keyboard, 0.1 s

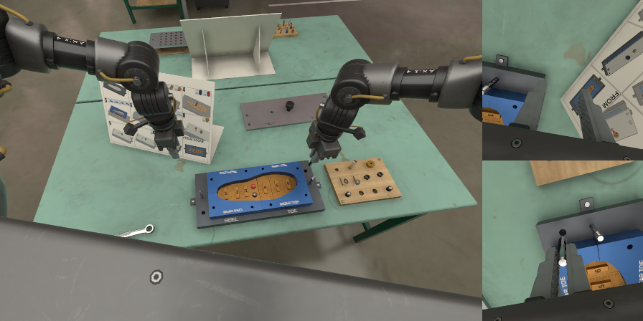R 239 596 378, 0 100 0, 14 0 -99, 11. L -207 567 389, 0 100 0, -14 0 99, 38. Base. Head 9 59. Camera 1515, 0 85 52, 100 0 0

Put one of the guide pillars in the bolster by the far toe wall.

R> a3 f5 x11
